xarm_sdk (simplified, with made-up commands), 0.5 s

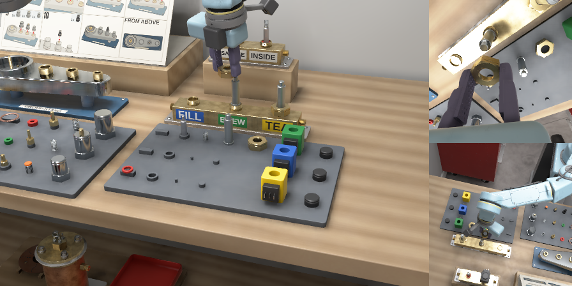R 645 -389 128, 16 -6 -98, -37 -93 -1, 30. Camera -237 -680 496, 82 31 -49, 34 -94 -3
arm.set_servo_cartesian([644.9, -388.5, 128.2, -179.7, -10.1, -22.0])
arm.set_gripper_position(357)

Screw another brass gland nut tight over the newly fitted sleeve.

arm.set_servo_cartesian([659.2, -393.7, 122.8, -180.0, -9.7, -22.0])
arm.set_gripper_position(243)
